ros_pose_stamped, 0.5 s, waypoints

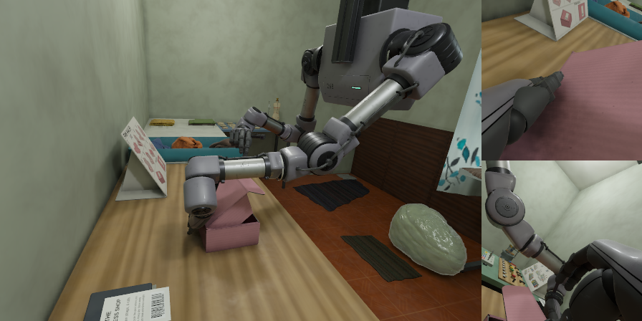R 372 -94 1008, 28 69 -67, 28 61 74, 47, tips 15 16 124, 23 78 125, 5 77 125, -11 40 66, -27 38 60. L 486 34 846, -72 -25 -65, -56 77 32, 30, tips 56 -104 75, 30 -144 97, 5 -153 102, -20 -145 98, -44 -123 85. Base. Camera 669 690 1256, -33 -89 -31, -94 32 6
right_pose: {position: {x: 0.3724, y: -0.0938, z: 1.0078}, orientation: {x: 0.187, y: 0.894, z: 0.401, w: 0.071}}
right_gripper: {position: 0.0470}
right_thumb: {thumb_x: 0.0151, thumb_y: 0.0156, thumb_z: 0.1243}
right_index: {index_x: 0.0233, index_y: 0.0779, index_z: 0.1254}
right_middle: {middle_x: 0.0050, middle_y: 0.0775, middle_z: 0.1254}
right_ring: {ring_x: -0.0113, ring_y: 0.0401, ring_z: 0.0661}
right_little: {little_x: -0.0271, little_y: 0.0379, little_z: 0.0599}
left_pose: {position: {x: 0.4855, y: 0.0339, z: 0.8460}, orientation: {x: 0.341, y: -0.842, z: -0.022, w: 0.417}}
left_gripper: {position: 0.0296}
left_thumb: {thumb_x: 0.0558, thumb_y: -0.1037, thumb_z: 0.0748}
left_index: {index_x: 0.0303, index_y: -0.1436, index_z: 0.0969}
left_middle: {middle_x: 0.0050, middle_y: -0.1530, middle_z: 0.1017}
left_ring: {ring_x: -0.0201, ring_y: -0.1445, ring_z: 0.0975}
left_little: {little_x: -0.0445, little_y: -0.1229, little_z: 0.0846}
base: {forward: 0.0000, left: 0.0000, turn_left: 0.000}

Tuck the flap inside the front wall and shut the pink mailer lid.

right_pose: {position: {x: 0.3784, y: -0.0427, z: 0.9985}, orientation: {x: 0.174, y: 0.897, z: 0.398, w: 0.080}}
right_gripper: {position: 0.0471}
right_thumb: {thumb_x: 0.0152, thumb_y: 0.0153, thumb_z: 0.1245}
right_index: {index_x: 0.0236, index_y: 0.0782, index_z: 0.1256}
right_middle: {middle_x: 0.0050, middle_y: 0.0782, middle_z: 0.1254}
right_ring: {ring_x: -0.0113, ring_y: 0.0408, ring_z: 0.0662}
right_little: {little_x: -0.0269, little_y: 0.0373, little_z: 0.0603}
left_pose: {position: {x: 0.4854, y: 0.0348, z: 0.8461}, orientation: {x: 0.341, y: -0.842, z: -0.022, w: 0.417}}
left_thumb: {thumb_x: 0.0572, thumb_y: -0.1031, thumb_z: 0.0749}
left_index: {index_x: 0.0305, index_y: -0.1435, index_z: 0.0970}
left_ring: {ring_x: -0.0199, ring_y: -0.1452, ring_z: 0.0970}
left_little: {little_x: -0.0442, little_y: -0.1229, little_z: 0.0849}
base: {forward: 0.0000, left: 0.0001, turn_left: 0.000}
